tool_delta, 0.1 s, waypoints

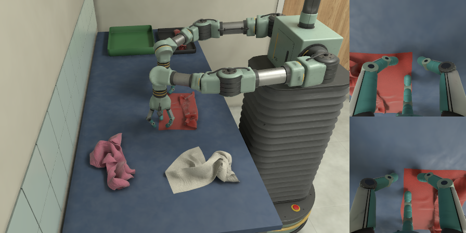R -53 855 1318, 0 100 0, 87 -1 -49, 48, tips 0 -32 147, 28 16 146, -28 16 146. L -61 854 1078, 0 100 0, -86 0 -51, 49, tips 0 32 147, 28 -16 146, -28 -16 146. Base. Camera 874, 0 61 80, 100 0 0

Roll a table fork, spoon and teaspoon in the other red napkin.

R500499507500500500501t500500500i501500500m500500500 L500501507500500500501t500500500i500500500m500500500 B500500500
